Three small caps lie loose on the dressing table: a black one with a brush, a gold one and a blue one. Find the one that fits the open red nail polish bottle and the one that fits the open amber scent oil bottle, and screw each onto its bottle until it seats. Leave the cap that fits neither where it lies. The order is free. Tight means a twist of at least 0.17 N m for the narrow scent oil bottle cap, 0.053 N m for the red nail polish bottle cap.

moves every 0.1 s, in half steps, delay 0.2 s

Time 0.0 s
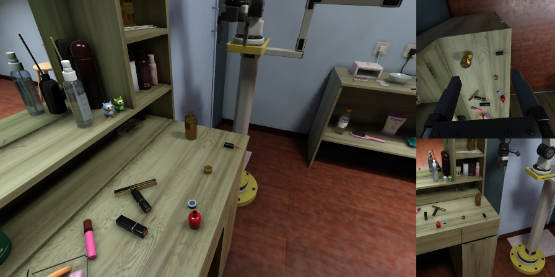C533 R519531427500600500594500467068

hold
R499508493501498499500
R495518480504494499495
R489538461509486498500
R483556440510480496496
R480572424512476495500
R479580417509472495496
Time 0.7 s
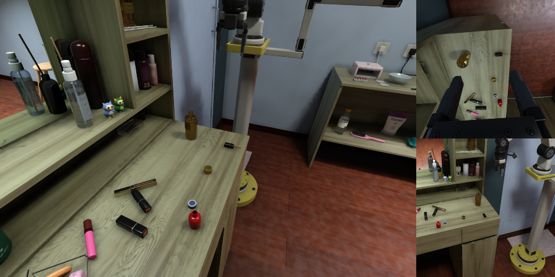C533 R518536421501600504596500474059

R479584414506472495500
R478584412502472496496
R476584411500472497500
R476584411497470497496
R476584411494472500500
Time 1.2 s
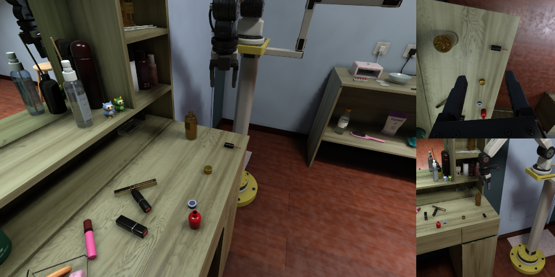C533 R512557399504599511600497498051

R476582411492472500496
R476582411490472501500
R476582411489472502497
R477582418489474502500
R481580431489476502500
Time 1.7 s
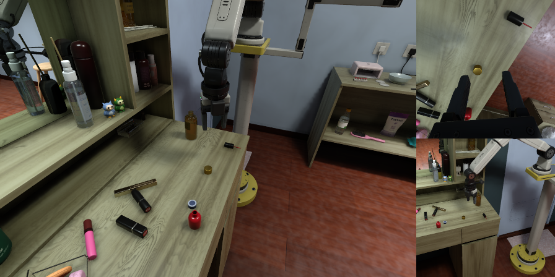C533 R507580376502600507597496523040

R487564453491482502500
R494542476494488503500
R498520491
R499508499
hold
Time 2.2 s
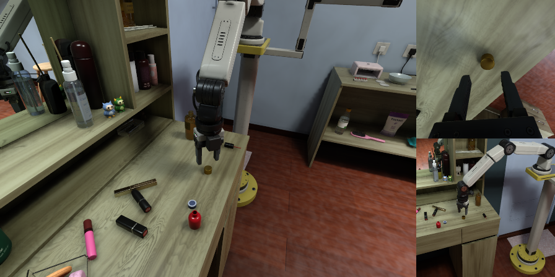C533 R503596364500600501592500539040

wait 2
R501502501
R503512503
R503526506
R503536506
R501538504
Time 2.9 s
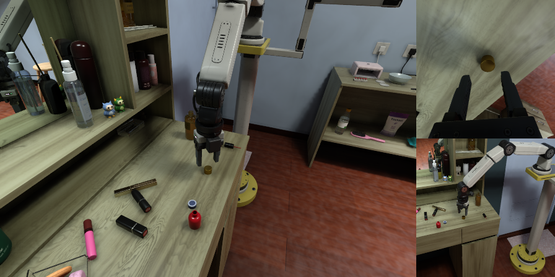C533 R503597364500600500592500539040

R501530501
R501520501
R500510500
hold
hold
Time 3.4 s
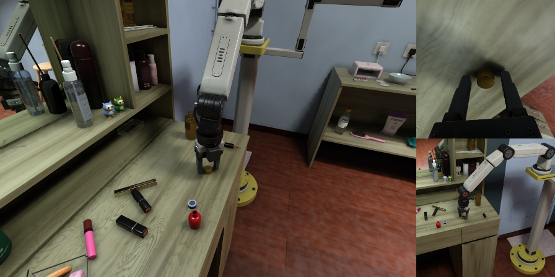C533 R504605365500600500592500539040

R500500500500500500460
hold
hold
hold
hold
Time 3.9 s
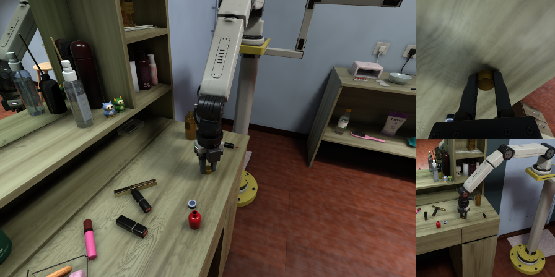C533 R504606365500600500592500539021

hold
R500486500500498500500
R498470504500496500500
R493450522500494500500
R485438546501494499500
R476436570503494497500
R471444588506496497500
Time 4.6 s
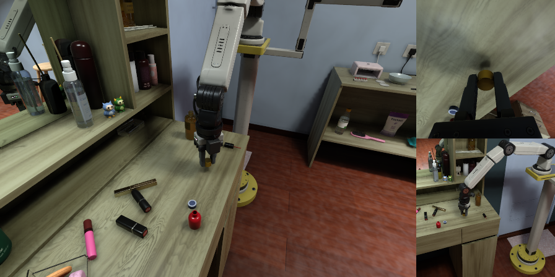C533 R503598368500600500591500542021

R468450596504496499500
R467450597
R467450597500498500500
R468452596500498500500
R471460591499498501500
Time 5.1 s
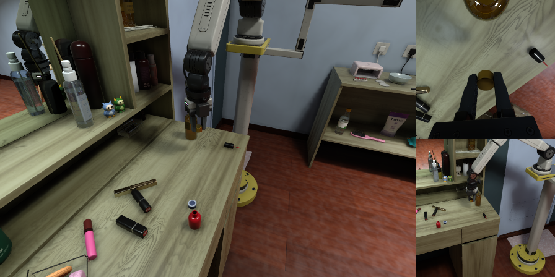C533 R495584391501600502589498545021

R475470579
R483488550499498501500
R492504521
hold
hold
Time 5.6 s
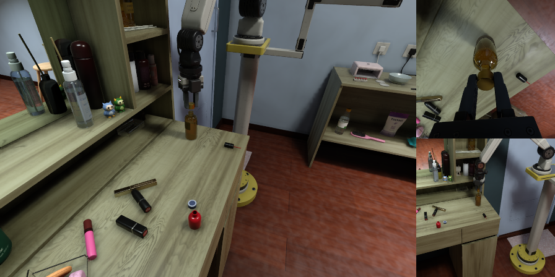C533 R489576409500600500588500547021

hold
R500506497
R500512497
R500516497
R500516500
R500514500
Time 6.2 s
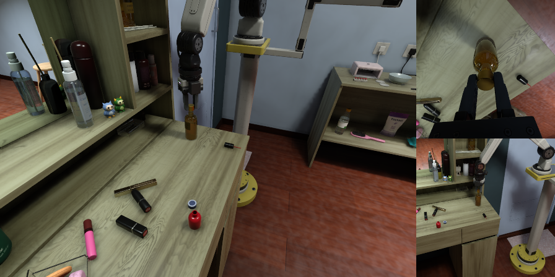C533 R488578410500600500588500547021

R500514500
R500518500
R500520500
hold
R501518501
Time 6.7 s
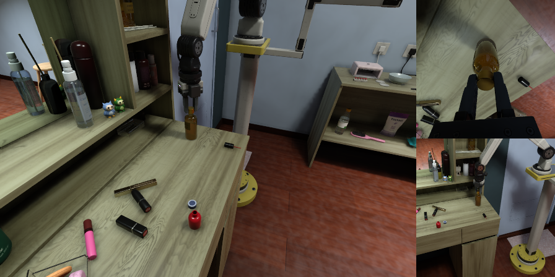C533 R488580409500600501588500547021

hold
hold
R500506500497532500500
R501506501499566501500
R500506500500588500500
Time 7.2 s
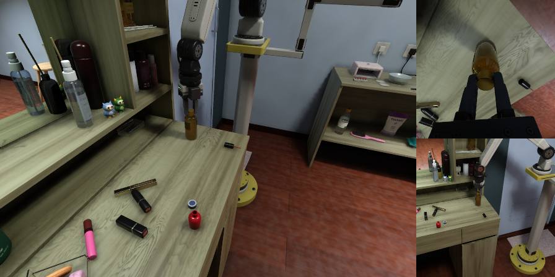C533 R488582409500600501588500547021

R500506500500598500500
R500506500500602500500
R500506500500602500500
R500506500500604500500
R499506501500604500500
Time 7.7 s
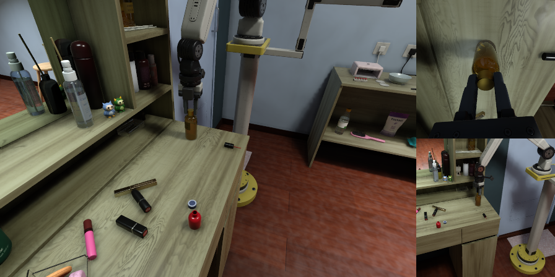C533 R488582410500600500597500475021

R499508501499604501500
R499508501499604501500
R499508501500604500500
R499508501500604500500
R499508501500604500500
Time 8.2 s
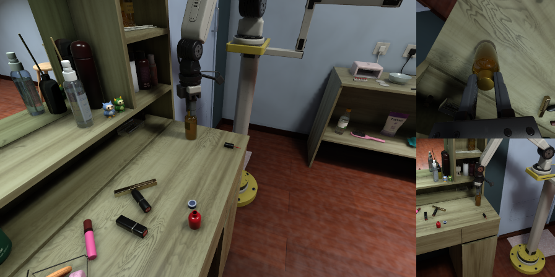C533 R489583410500600500539500408021

R500508503500604500500
R500506503501604501500
R500506503501604501500
R500508503500604500500
R500506503500604500500
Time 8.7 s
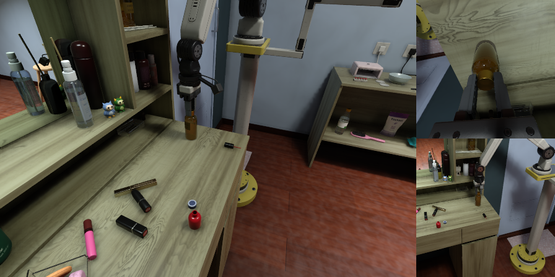C533 R488583410500600500451500413021

R500506503501604501500
R500508503501602501500
R500506503500598500500
R500504503500586500500
R500504503500566500512
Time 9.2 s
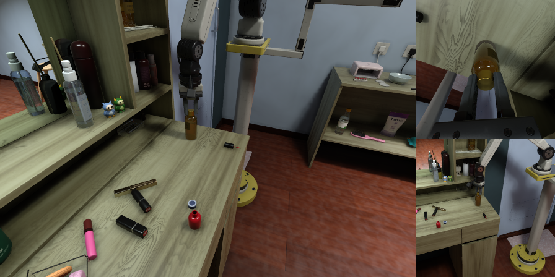C533 R488583409500600500401500486021

R501502501503536500500
R500500500
R500498500500502500500
R499498499499492501500
R499496499500460500500
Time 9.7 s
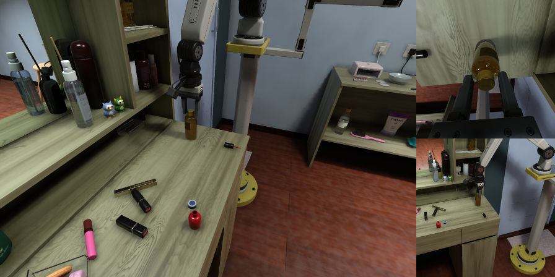C533 R489583410500600500405500533033

R499494499500428500500
R499494499500410500500
R500498500500404500500
R500500500500400500500
R500500500500400500500
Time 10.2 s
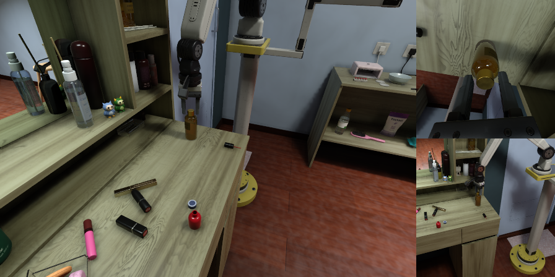C533 R488582410500600500400500499033

R500500500500400500500
R500500500500400500500
R500500500500400500500
R500500500500402500500
R500500500500402500500
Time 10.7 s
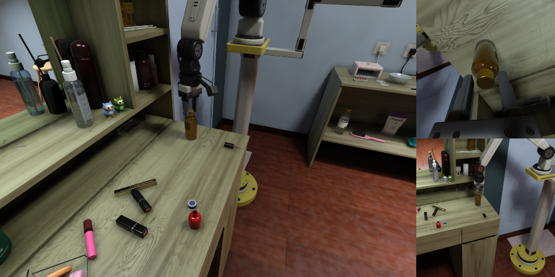C533 R488582410500600500445500416033

R500500500500400500500
R500500500500400500500
R500500500500400500500
R500500500500400500500
R500500500500404500500
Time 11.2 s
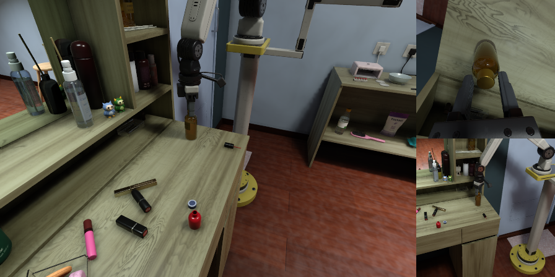C533 R488582410500600500531500405033

R500500500500422500500
R500500500501444501467
R500500500501470501500
hold
hold
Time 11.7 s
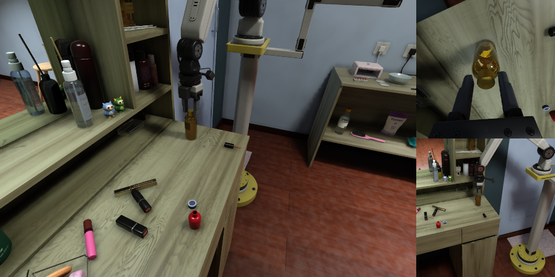C533 R488582410500600500587500451026

R500500500500504500500
R500504500499514499500
R501506501499530499500
R501508501501558499500
R501508501501582499500
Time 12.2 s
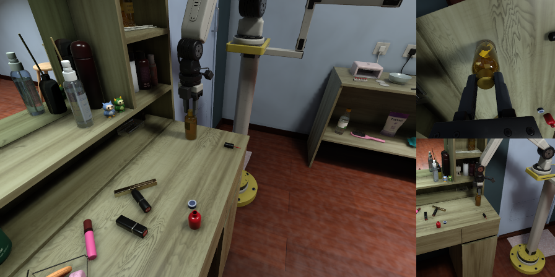C533 R488582410500600500587500452022

R501508501500594500500
R501508501500598500500
R503512503499598499500
R503516503499598499500
R503522506500598500500
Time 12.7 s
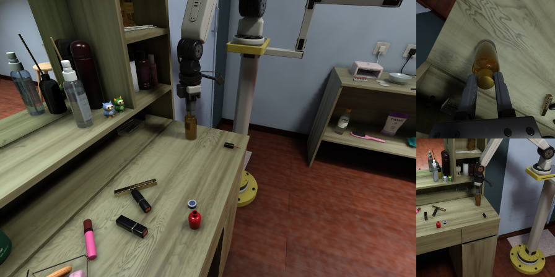C533 R488582410499600500545500411022

R504528507500598500500
R504530507500598500500
R505530509500598500500
R505530509501598499500
R505530509501598499500
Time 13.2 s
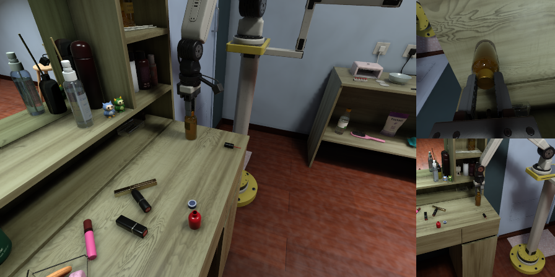C533 R488583409499600500461499408022

R505530509501600499500
R505530509500596497500
R504530507500578497500
R500500500501468501500
hold
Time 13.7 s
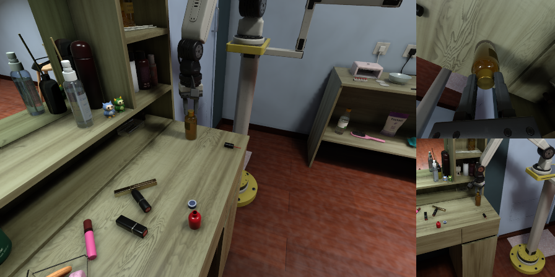C533 R488583409499600499403499476022

hold
hold
hold
R503508503501504499500
R503516506502508496500
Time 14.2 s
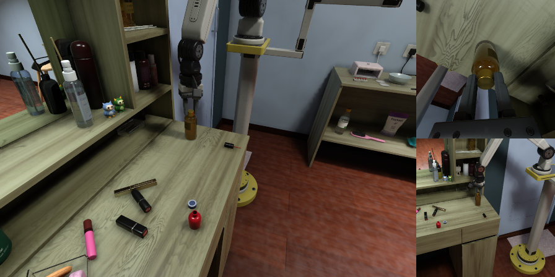C533 R488583409499600499407499463022

R504520507502518496500
R505524509501530499500
R507526507501546499500
R504526507503558497500
R504526507503558497500
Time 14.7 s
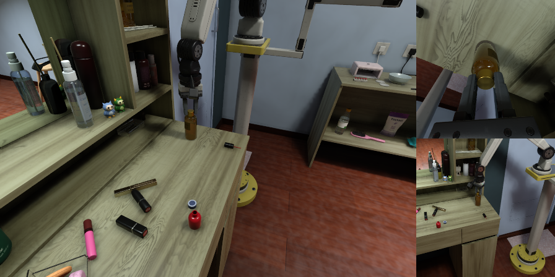C533 R488583410500600499404499474022

R504526507501548499500
R505526509501530499500
R505526509503514497500
hold
hold
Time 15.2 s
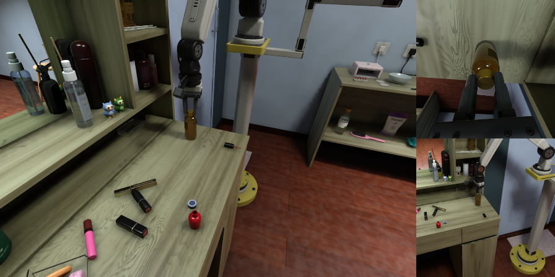C533 R488583409499600499401500513022

R505518506
R503510503
R501506501
R501502501501502499518
R501500501
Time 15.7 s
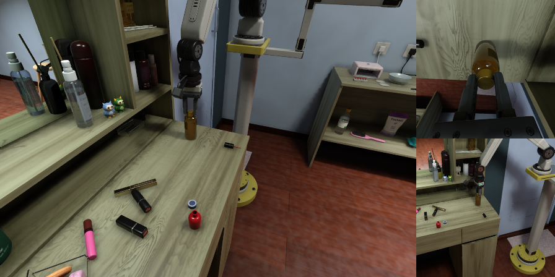C533 R488583409500600499401500514022

hold
hold
hold
hold
R500484497496502496500
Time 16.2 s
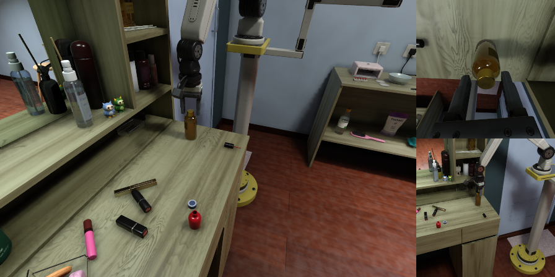C533 R488583410500600500401500515040

R500470492489504488500
R503472468478504482500
R509484441470504479500
R510500416463502482500
R509514403461498487503
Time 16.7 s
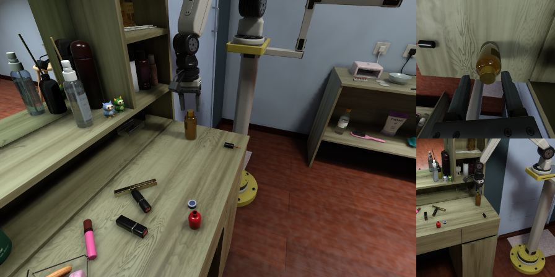C533 R488579408506600495402506517040

R510522397461498492500
R511524396459498496500
R513524397460500501500
R511524396463500507500
R511524396464500511500
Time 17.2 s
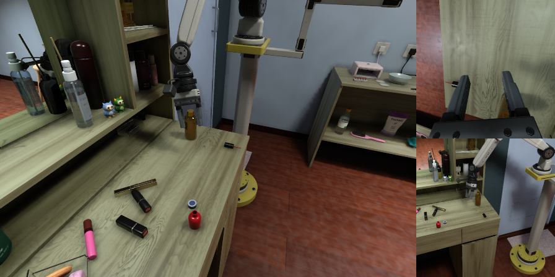C533 R491581382518590460404524511043

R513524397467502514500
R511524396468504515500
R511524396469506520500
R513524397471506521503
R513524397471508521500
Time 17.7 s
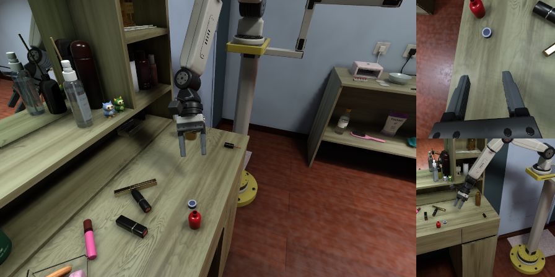C533 R494587358511576436402519505043

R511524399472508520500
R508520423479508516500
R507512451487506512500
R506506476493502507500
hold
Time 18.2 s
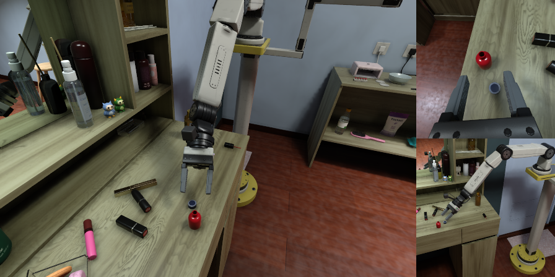C533 R497593331494557418400503509046

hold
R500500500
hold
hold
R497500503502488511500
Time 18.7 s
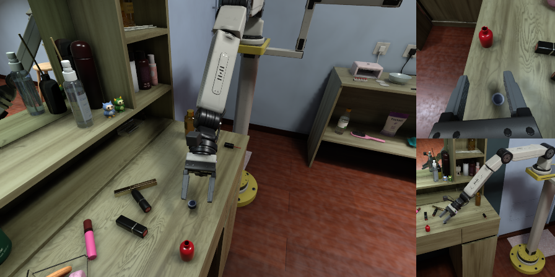C533 R498594328492554416400500510046

R495502507504474526500
R491500514507454547500
R489500518511438563497
R486500521512430570500
R486502521512426570500
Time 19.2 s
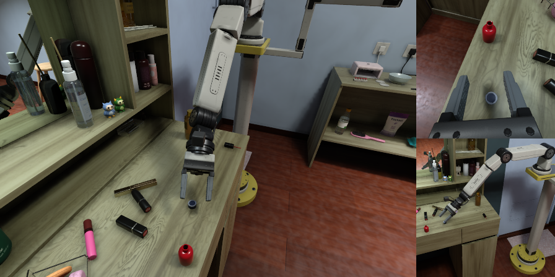C533 R497594329495555417401487497046

R486502521510424571500
R488504522510424571500
R488502522512424570500
R486502521513424569497
R486502521513424569500
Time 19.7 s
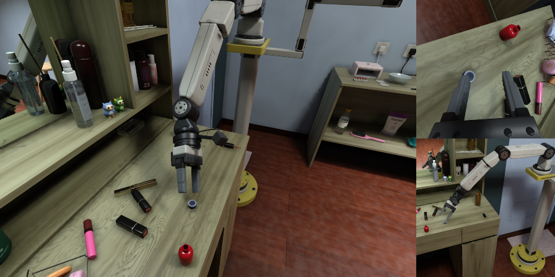C533 R493594334510565424448439441043

R486502521513422569500
R486502521515422567500
R486502521518422567500
R488502519521422565500
R488502519523422565500
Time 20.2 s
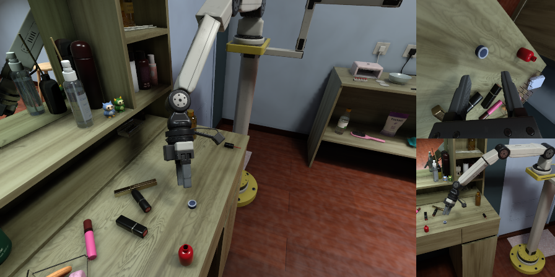C533 R489595340511581443546445430040

R486502521523422565500
R486502521526422565497
R486502521529424562500
R486500518532424563500
R485500519534424561500
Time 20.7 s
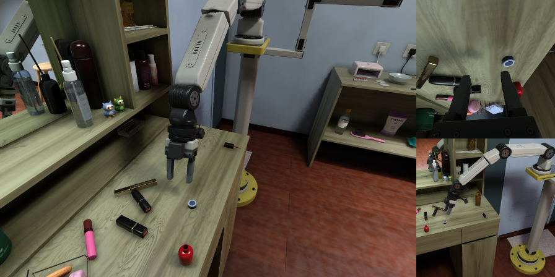C533 R486595344495592461596493473040

R485500519538424560500
R486502521539424559500
R488502519542424559497
R486500518544424558497
R486500518545424556500
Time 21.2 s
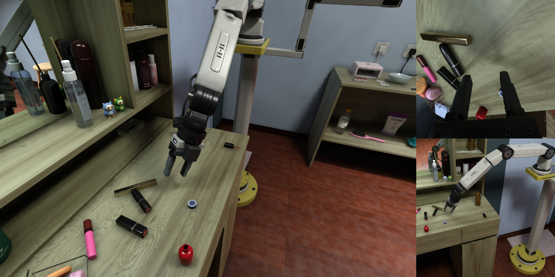C533 R482596350463590476573544551037

R486500518545426556500
R485500516547426555500
R481504512547428552500
R478510506544434549500
R480514499533450537500
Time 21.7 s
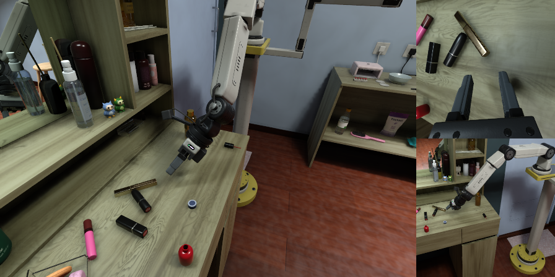C533 R479596355437573474498532595034

R485512495521466524500
R490506495509482513500
hold
hold
hold
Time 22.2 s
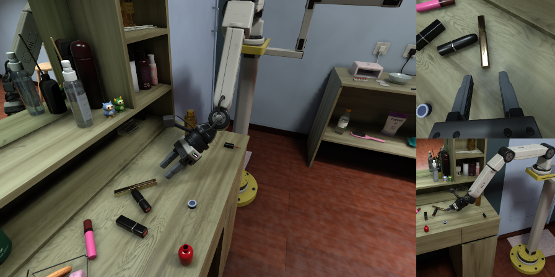C533 R474598355429561464455500589034

R489508494
R477518489
R470526484
R471526486
R479518489
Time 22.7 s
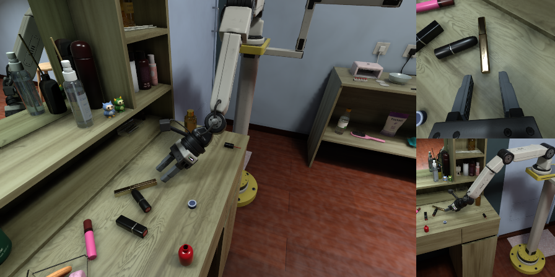C533 R471601353429560464455500589034

R486510494
R493504495
hold
hold
R501502501500500500466
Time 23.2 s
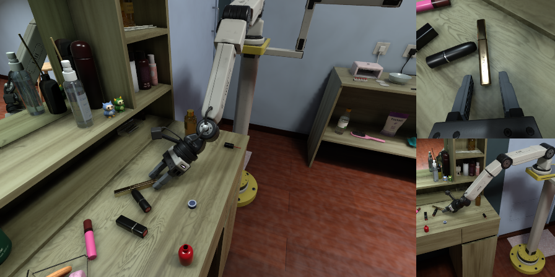C533 R467604351429560464455500589034

hold
R500500500
hold
hold
hold
R500492500
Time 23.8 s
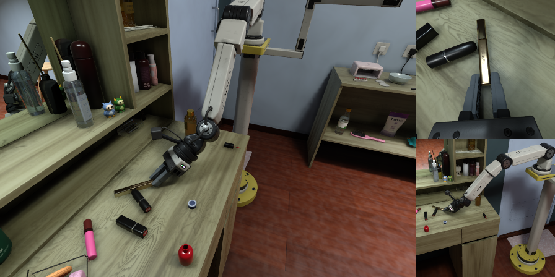C533 R467604351429560464455500589014

R500482500
R501468499501498499500
R507458493502498496500
R531458469499494487500
R557466444497488479500
R570472429494484473500
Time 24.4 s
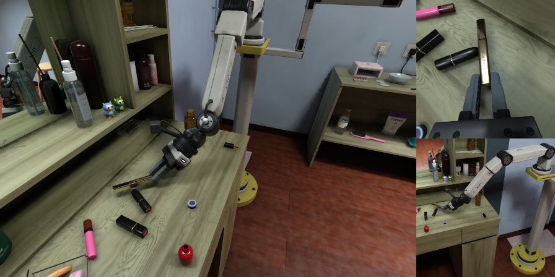C533 R468598350430562464454500589014

R572474425492480473500
R572474425490478474500
R570476426486478475500
R570474426480476478500
R572476427477476480500
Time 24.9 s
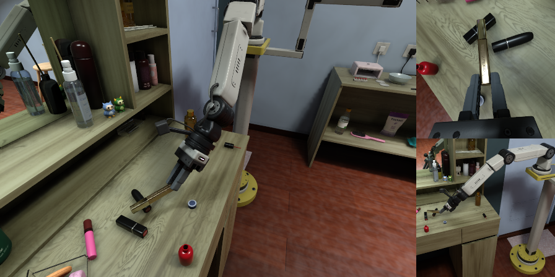C533 R485591333451573452444516581014

R573480432475476485500
R571490439477478486500
R565508458484482491500
R555520477489486494500
R537522491495490497500
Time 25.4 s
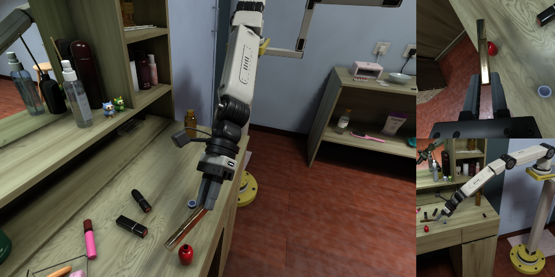C533 R502586317473568432434538565014

R523516496497494497500
R513508499499496499500
hold
hold
hold
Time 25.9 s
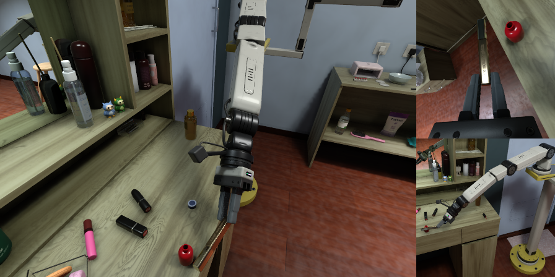C533 R513590312483564425430546555014

R498512504
R495524510503502500500
R494534514
R491536514504502499500
R492532512502508493500
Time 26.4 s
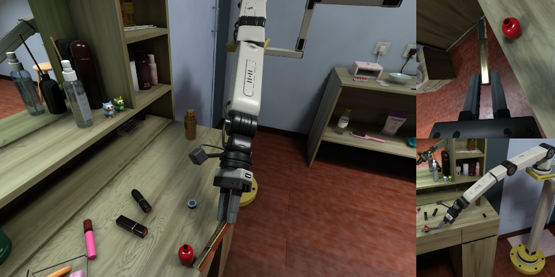C533 R513591313484564425430546555014

R491520508498514486500
R491506502491524478500
R487496498487532471500
R490492495486534470500
R493492495484530474500
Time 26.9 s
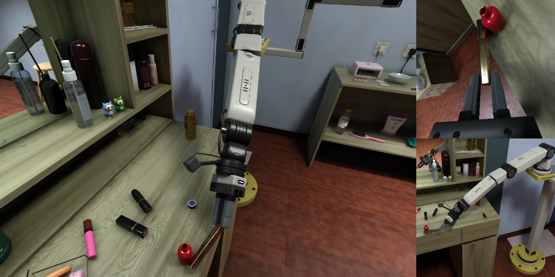C533 R510598316482566427438550560014

R496494496486526478500
R495496497488524481500
R494496500488524484500
R494496500489522485500
R494496500487524485500
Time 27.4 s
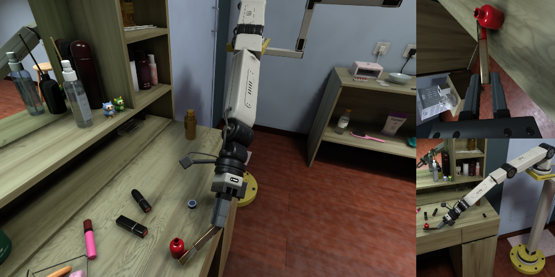C533 R508597315477561424471570565014

R493498501488524487500
R493498504486526488500
R490498507486530491500
R488498508486532491500
R484500515486538494500
